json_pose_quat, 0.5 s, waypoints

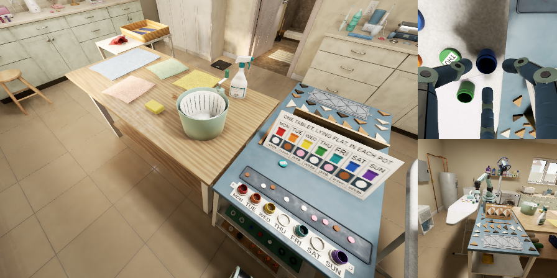R 501 -229 165, 0 0 -100, 54 84 0, 47, tips 0 -32 146, 27 16 147, -27 16 146. Base. Camera 37 256 665, 51 38 -77, 60 -80 0
{"arm": {"position": [0.501, -0.229, 0.165], "rotation": [0.002, -0.282, -0.960, -0.001], "gripper": 0.047, "thumb": [0.000, -0.032, 0.146], "index": [0.027, 0.016, 0.147], "middle": [-0.027, 0.016, 0.146]}, "base": [0.000, 0.000, 0.000]}

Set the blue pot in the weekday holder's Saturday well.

{"arm": {"position": [0.501, -0.231, 0.131], "rotation": [0.004, -0.278, -0.961, -0.001], "gripper": 0.033, "thumb": [0.000, -0.025, 0.147], "index": [0.021, 0.012, 0.147], "middle": [-0.022, 0.013, 0.146]}, "base": [0.000, 0.000, -0.001]}
